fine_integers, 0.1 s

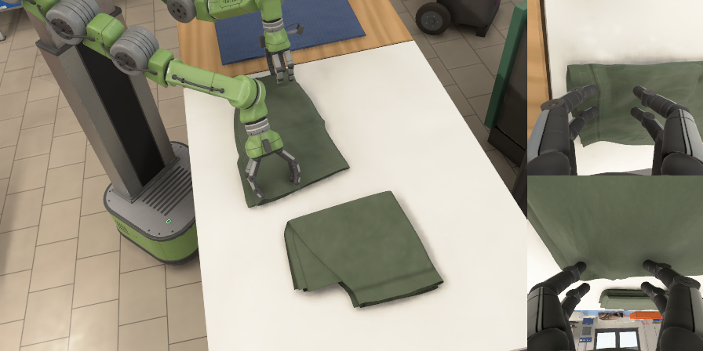R 753 -105 27, 47 -27 -84, 51 86 0, 80, tips 19 -48 147, 18 48 146, -18 48 147, -18 -48 147. L 515 240 58, 14 -11 -98, 82 -55 18, 49, tips 18 33 146, 18 -33 147, -18 -33 147, -18 33 147. Base. Camera 1362 -728 1064, -48 46 -75, 78 61 -13
75260,-10462,2666,6864,24880,-1967,7995,1853,-4845,14671,1842,4750,14641,-1842,4788,14661,-1842,-4787,14663,51532,24038,5752,26199,13980,1102,4936,1846,3272,14648,1842,-3265,14677,-1842,-3252,14653,-1842,3270,14671,0,0,0

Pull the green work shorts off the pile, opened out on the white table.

75182,-10500,2487,6870,24882,-2028,7864,1913,-4807,14728,1842,4591,14669,-1842,4792,14659,-1842,-4791,14661,52272,23431,4489,26108,13845,1380,4975,1846,3276,14650,1842,-3267,14679,-1842,-3244,14655,-1842,3215,14674,-3,3,2
